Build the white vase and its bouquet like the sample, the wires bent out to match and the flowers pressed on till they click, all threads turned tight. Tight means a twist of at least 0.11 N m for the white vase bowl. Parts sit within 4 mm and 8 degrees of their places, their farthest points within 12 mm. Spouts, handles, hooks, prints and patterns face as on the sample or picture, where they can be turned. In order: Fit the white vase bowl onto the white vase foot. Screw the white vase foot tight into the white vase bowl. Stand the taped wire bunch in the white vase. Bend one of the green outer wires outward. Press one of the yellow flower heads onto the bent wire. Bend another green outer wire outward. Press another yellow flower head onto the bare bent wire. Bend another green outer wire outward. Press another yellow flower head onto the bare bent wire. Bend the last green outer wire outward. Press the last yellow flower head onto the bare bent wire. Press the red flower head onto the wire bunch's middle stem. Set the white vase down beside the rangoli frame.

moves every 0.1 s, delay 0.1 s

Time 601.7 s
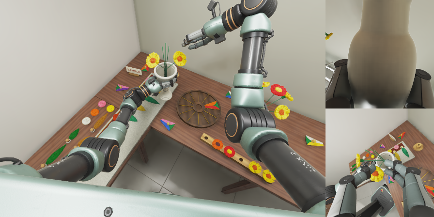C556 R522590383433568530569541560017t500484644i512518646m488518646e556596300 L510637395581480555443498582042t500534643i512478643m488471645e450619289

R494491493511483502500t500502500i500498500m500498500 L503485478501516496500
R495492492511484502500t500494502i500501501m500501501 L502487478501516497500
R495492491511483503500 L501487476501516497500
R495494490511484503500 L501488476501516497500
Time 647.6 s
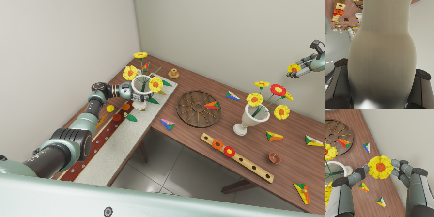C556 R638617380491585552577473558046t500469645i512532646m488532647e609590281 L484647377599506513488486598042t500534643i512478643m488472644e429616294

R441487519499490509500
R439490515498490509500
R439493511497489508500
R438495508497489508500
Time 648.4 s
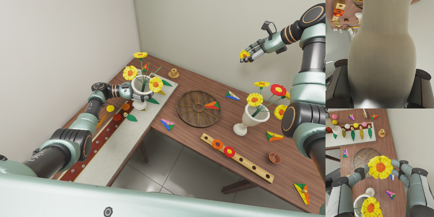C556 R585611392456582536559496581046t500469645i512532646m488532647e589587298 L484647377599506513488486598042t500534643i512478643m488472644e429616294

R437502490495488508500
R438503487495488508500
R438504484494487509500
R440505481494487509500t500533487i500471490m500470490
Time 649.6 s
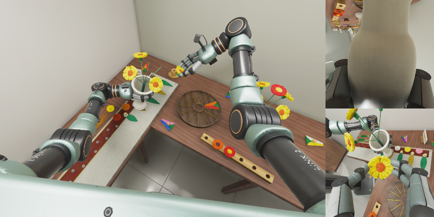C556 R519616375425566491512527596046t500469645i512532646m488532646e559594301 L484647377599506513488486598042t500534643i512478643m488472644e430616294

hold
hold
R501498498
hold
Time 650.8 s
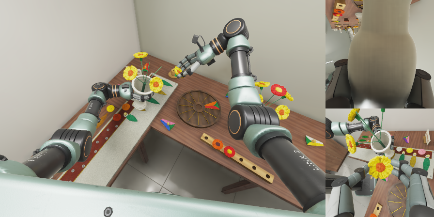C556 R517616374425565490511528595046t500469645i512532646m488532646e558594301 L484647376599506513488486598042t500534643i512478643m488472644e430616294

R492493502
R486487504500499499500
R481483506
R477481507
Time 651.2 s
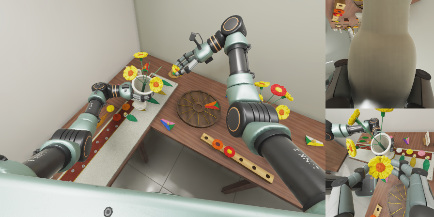C556 R514614375425566489511528595046t500469645i512532646m488532646e556591303 L484647376599506513488486598042t500534643i512478643m488472644e430616294

R478483507500500500500
R483488504
R488494501500500500500
R492500499
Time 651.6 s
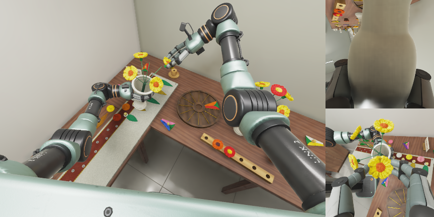C556 R505608379426566489510528595046t500469645i512532646m488532646e552583306 L484647376599505513488486598042t500534643i512478643m488472644e430616294

R495503497
R496504496500500500500
R495503496
R493501497500500498500
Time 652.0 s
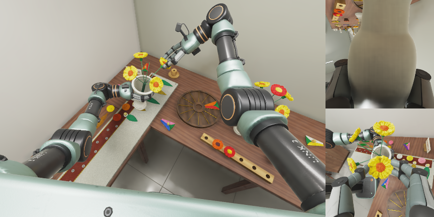C556 R502609379426566488510528595046t500469645i512532646m488532646e550583306 L484647376599506513488486598042t500534643i512478643m488472644e430616294

R491499497501500497500
R491497496501500497500
R492499496501500497500
R491501495501500497500
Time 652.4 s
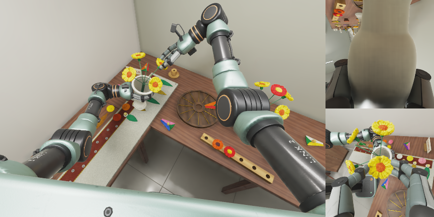C556 R499609378428569489511527596046t500469645i512532646m488532646e547583306 L484647376599506513488486598042t500534643i512478643m488472644e430616294

R490504494501501497500
R490507493501501497500
R490509493501500497500
R489510493501500497500
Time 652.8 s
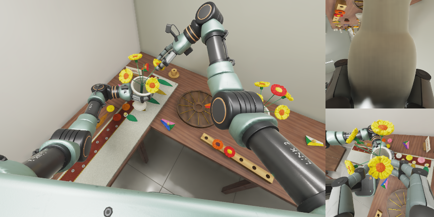C556 R495609378431572491513525596046t500469645i512532646m488532646e544584305 L483648376599505513488486598042t500534643i512478643m488472644e430616294

R490510493501500497500t500535486i500472492m500472492 Li500517496m500523495
R492510494
R495509495
R498507496499500501500
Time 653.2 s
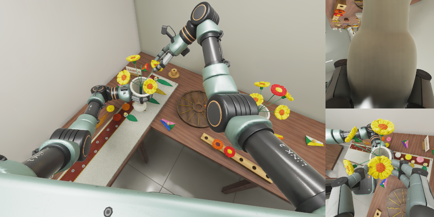C556 R493610377434575493514522596046t500469644i512532646m488532646e541585304 L483649376599503513487486598044t500535643i512478643m488471644e430616294

R502504497498500502500
R505501498498499504500
R508498500498499504500
R510496500498499504500
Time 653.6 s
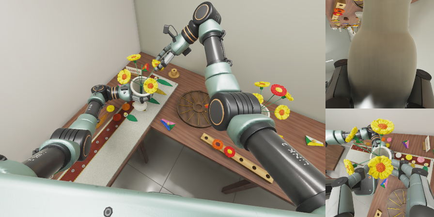C556 R495610378432573491513524596046t500469644i512532646m488532646e543584305 L483648376599503513488486598043t500535643i512478643m488471644e430616294

R509494499498499503500 Li500518495m500525494
R507493499
R505493499
hold
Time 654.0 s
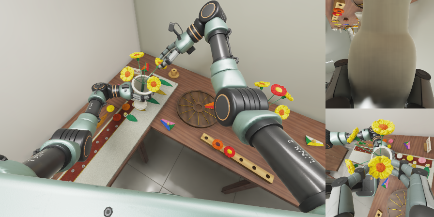C556 R498608378429570489511527596046t500469644i512532646m488532646e546582306 L484647376599505513488485598042t500534643i512478643m488471644e430616294

hold
hold
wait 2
R502498497
R503498497
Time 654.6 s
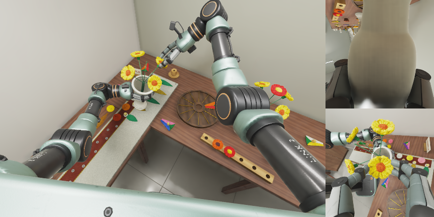C556 R499607378429570489511527596046t500469644i512532646m488532647e547582307 L484647376599506513488486598042t500534643i512478643m488472644e430616294

hold
hold
hold
R501500498
R502502498
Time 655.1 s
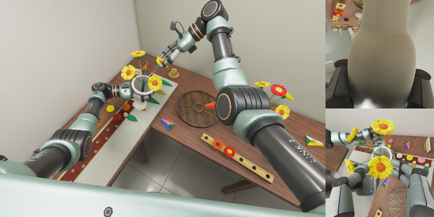C556 R499607378429570489511527596046t500469644i512532646m488532647e547582306 L484647376599506513488486598042t500534643i512478643m488472644e430616294

R502504499499499501500
R502506499499499502500
R502504499
R502503499499500501500
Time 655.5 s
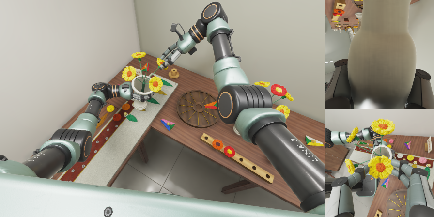C556 R500610379428568487510528595046t500469644i512532646m488532647e548581307 L484647376599506513488486598042t500534643i512478643m488472644e430616294

hold
hold
hold
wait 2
R500500496
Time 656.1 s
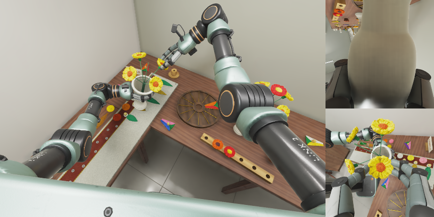C556 R500610379428568487510529595046t500469644i512532646m488532647e549580307 L484647376599506513488486598042t500534643i512478643m488472644e430616294

hold
hold
hold
R500499497t500518495i500485497m500485497
Rt500501500i500499500m500499500
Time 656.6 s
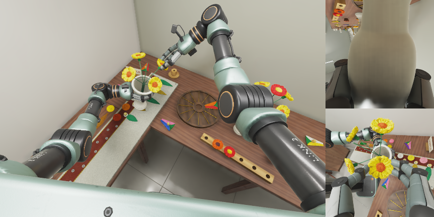C556 R500610379428568487510529595046t500469644i512532646m488532647e548580307 L484647376599505513488486598042t500534643i512478643m488472644e430616294

Rt500499500i500501500m500501500
Rt500498500i500503500m500503500
Rt500497500i500504500m500504500
Rt500492500i500507500m500507500
Rt500492501i500507500
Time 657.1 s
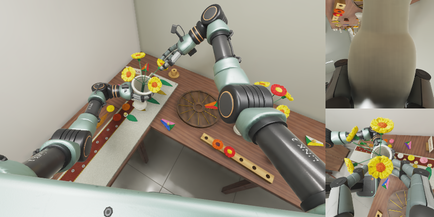C556 R499610379428568487510529595052t500466645i512535646m488535647e548581307 L484647376599505513488486598042t500534643i512478643m488472644e430616294

Ri500504500
hold
hold
hold
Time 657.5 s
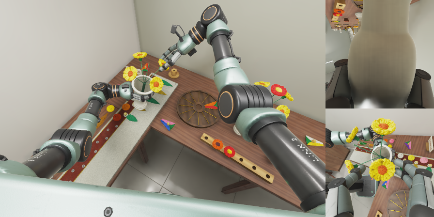C556 R499610379428568487510529595065t500458646i512541646m488541647e548581307 L484647376599506513488486598042t500534643i512478643m488472644e430616294

R501498498
R503497498
R505494499
R508491499
R512487500
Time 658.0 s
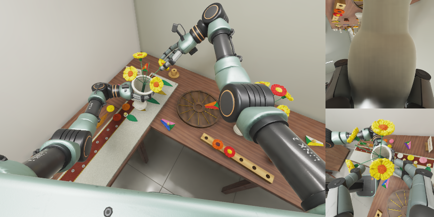C556 R501609379428568487510529595066t500458646i512541646m488541647e549580307 L484647376599506513488486598042t500534643i512478643m488472644e430616294

R515487500501501501500
R515492499503501500500
R515503495505503500500 L500499500501499502500
R514515490506505499500 L498500501501499503500
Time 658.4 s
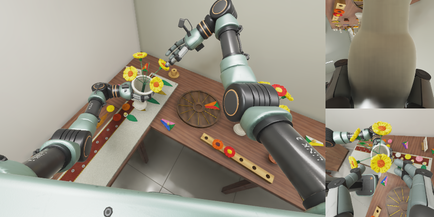C556 R506606380427568490511526596066t500458646i512541646m488541647e551580308 L484647376599506513488486598042t500534643i512478643m488472644e430616294

R514530484507508499500 L497502503501498505500
R515541479508510498500 L497504507502497507500
R520548473508511497500 L499505512502495508500
R525547469506511495500 L502505517502493509500
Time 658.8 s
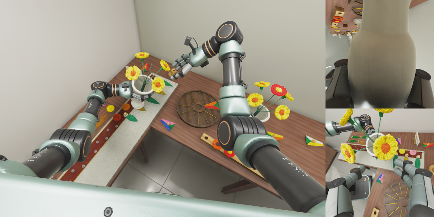C556 R513620374429570506524516596066t500458646i512541646m488541647e552600296 L483650380598513517486483597042t500534643i512478643m488472644e429616294

R530545467504511494500 L508504519501492509500
R533544465502511493500 L515502521500491507500
R535540466501509493500 L518499518499492504500
R537539466499508492500 L518497515499493503500
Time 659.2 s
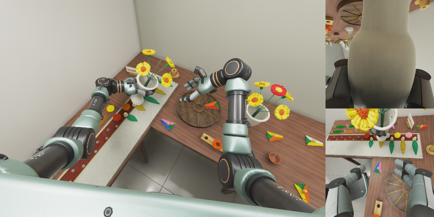C556 R526640361438576521540507591066t500458646i512541646m488541647e554620275 L487652389593522528476480595042t500534643i512478643m488472644e432615296

R538538465498507490500 L515496511499495502500
R538536465497506490500 L510497506499497501500
R539535465496506489500 L506498503
R541534465495505489500 L502498500500499500500
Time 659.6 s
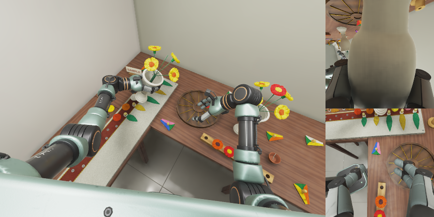C556 R542656346452584524550504586066t500458646i512541646m488541647e561628258 L492651394591524533471481594042t500534643i512478643m488472644e437614297

R542532466495504489500
R543531466494503489500
R544529467494503488500 L500498499
R546527467493502488500
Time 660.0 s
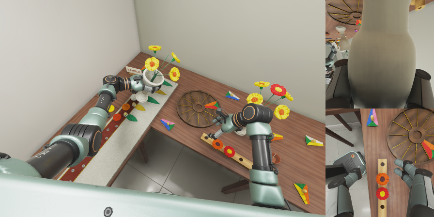C556 R561671332467592520556502583066t500458646i512541646m488541647e571630244 L493651394591523534470481594042t500534643i512478643m488472644e437614298

R545527468493502488500
R540527472494502490500
R533525477495502492500
R525521484496501493500
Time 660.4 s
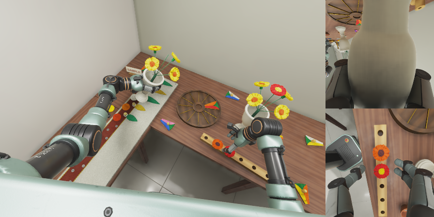C556 R579683320483598512558501581066t500458646i512541646m488541647e582628234 L493651394591523534470481594042t500534643i512478643m488472644e437614298

R516517489
R508513493499500497500
R503508497
hold
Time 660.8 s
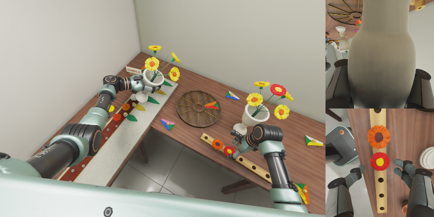C556 R585690316488599509559500581066t500458646i512541646m488541647e584628231 L493651394591523534470481594042t500534643i512478643m488472644e437614298

R500499499
hold
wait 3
R499499501 L499499499
hold
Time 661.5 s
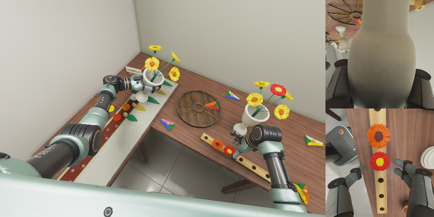C556 R586690316489599509559500581066t500458646i512541646m488541647e584628231 L493651394591523534470481594042t500534643i512478643m488472644e437614298

L499498499
hold
hold
R499502499
R499506499
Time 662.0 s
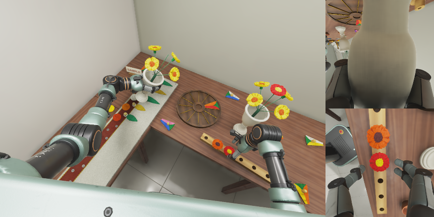C556 R586690316489599509559500581066t500458646i512541646m488541647e584628232 L492651394591523534470481594042t500534643i512478643m488472644e437614298

R498512500
R498516500
R498514500
R499509499500500500500 Li500516496m500525493
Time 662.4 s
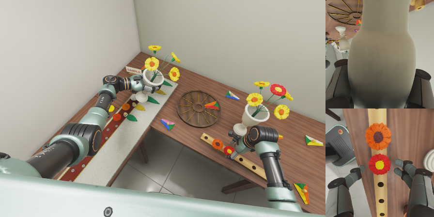C556 R585695316489599508559500581066t500458646i512541646m488541647e582629233 L492651394591523534470481594042t500534643i512478643m488472644e437614298

R499504499
hold
hold
hold
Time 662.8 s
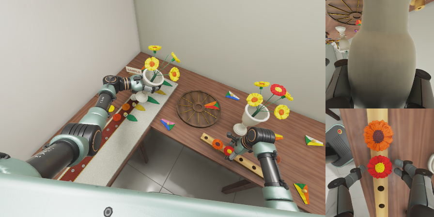C556 R585698317489599508559500581066t500458646i512541646m488541647e581629233 L492651394591523534470481594042t500534643i512478643m488472644e437614298

Rt500505500i500495500m500495500
hold
Rt500505500i500495500m500495500
Rt500505500i500495500m500495500
Rt500505500i500495500m500495500
Rt500505500i500495500m500495500
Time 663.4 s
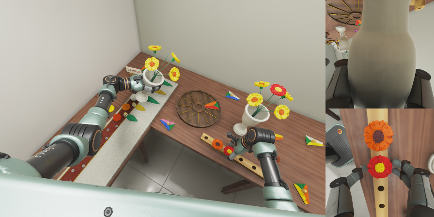C556 R585698316489599508559500581055t500463646i512536647m488536647e581629233 L492651394591523534470481594042t500534643i512478643m488472644e437614298

Rt500502500i500495500m500495500
Rt500506499i500496499m500495499
Rt500521495i500486497m500485497
Rt500533488i500477493m500476493
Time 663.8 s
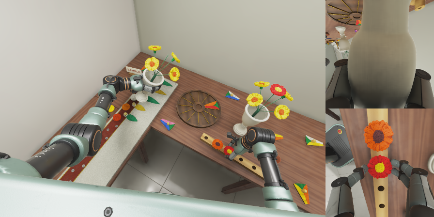C556 R585698316488599508559500581050t500465646i512532647m488533647e581629233 L492651394591523534470481594042t500534643i512478643m488472644e437614298

R500498499t500536485i500474492m500472491
R500495499t500536485i500472491m500470491
R500491499i500471491
R500487499
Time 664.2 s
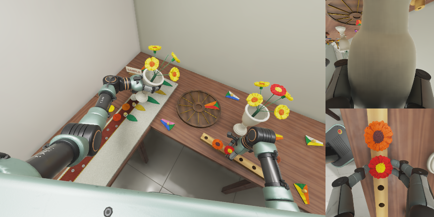C556 R585697316489599508559500581046t500469645i512532646m488533647e581629233 L492651394591523534470481594042t500534643i512478643m488472644e437614298

R498483499
R496479499
R490477502501499501500
R482478506502497501500
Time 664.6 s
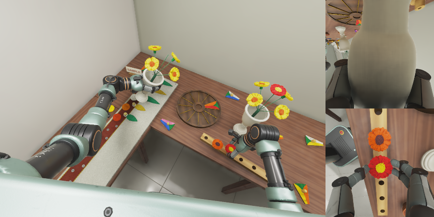C556 R583690317488599508559500581046t500469645i512532646m488533647e582628232 L492651394591523534470481594042t500534643i512478643m488472644e437614298

R471479513503496502500
R462479520504495503500 L499499499500500501500
R457478528504494504500
R455476535504493505500 L499499498
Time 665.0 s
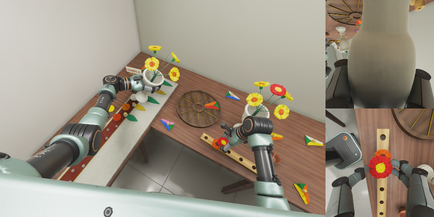C556 R570681324484598512554498584046t500469645i512532646m488533647e574630236 L492651394591524534470481594042t500534643i512478643m488472644e437614298

R459474540504493506500
R463470544504493506500
R466466547503493507500
R470464546503493507500
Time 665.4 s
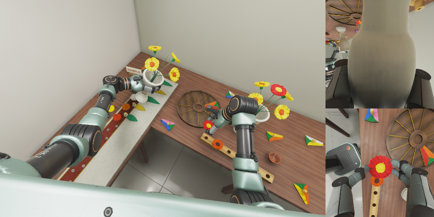C556 R553669342475595515545497589046t500469645i512532646m488533647e560630252 L492652394591524534470481594042t500534643i512478643m488472644e437614298

R473461545503493508500
R475458542502492507500
R476453540502492507500
R478451538502492507500
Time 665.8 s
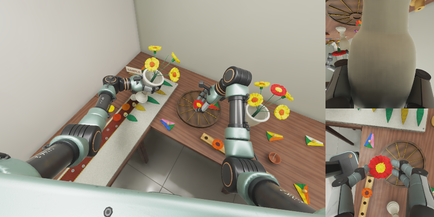C556 R541653361463592515534499594046t500469645i512532646m488533647e556621273 L492652394591524534470481594042t500534643i512478643m488472644e437614297

R479448535502492507500
R481444532501492506500
R483442528501492506500
R485441524501493506500
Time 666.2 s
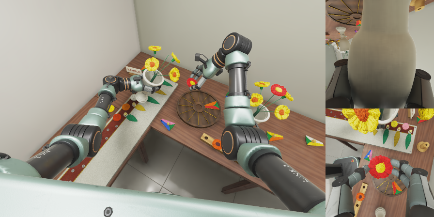C556 R532631376453588511523500597046t500469645i512532646m488533647e555606292 L492652394591524534470481594042t500534643i512478643m488472644e437614297

R487445520501494505500
R490454514501495504500
R493465509501496503500
R496476506501497502500
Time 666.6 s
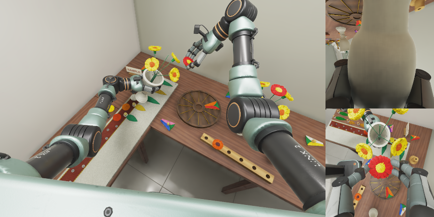C556 R527609384447584507514501599046t500469645i512532646m488533647e556589304 L492652393591524534470481594042t500534643i512478643m488472644e437614297

R498487502
R500494500
hold
hold
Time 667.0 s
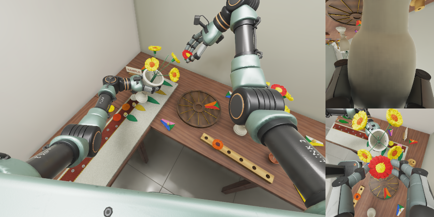C556 R526604386446584507512500599046t500469645i512532646m488533647e556583307 L492652393591524534470481594042t500534643i512478643m488472644e437614297

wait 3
R501499497 L501497498
hold
hold
R500499497
hold
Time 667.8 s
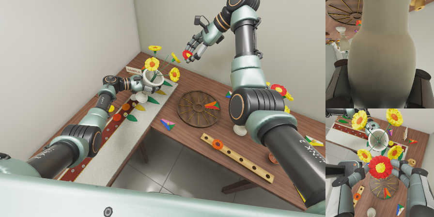C556 R526605386446584507513500599046t500469645i512532646m488533647e556583307 L493651393591524534470481594042t500534643i512478643m488472644e437614297

hold
R496497499
R491495499
R484491500500499500500
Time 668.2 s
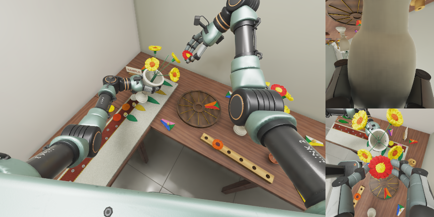C556 R525605386445584507513500599046t500469645i512532646m488533647e556583307 L493651393591524534470481594042t500534643i512478643m488472644e437614297

R477488500
R473487501499500500500
R473488501
R478491500500500500500
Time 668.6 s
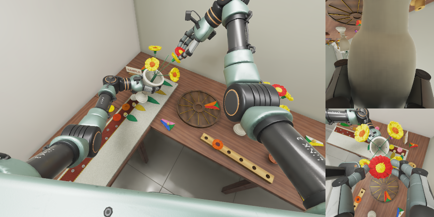C556 R517601387445584506512501599046t500469645i512532646m488533647e551579308 L493651393591524534470481594042t500534643i512478643m488472644e437614297

R484495499
R491500499
R496503498
R497506498
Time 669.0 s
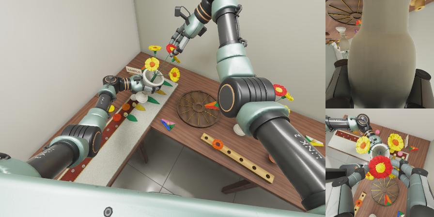C556 R509599388446584505512501599046t500469645i512532646m488533647e547576309 L493651393591524534470481594042t500534643i512478643m488472644e437614297

R497506498
R497507498
R497507498
R496508498
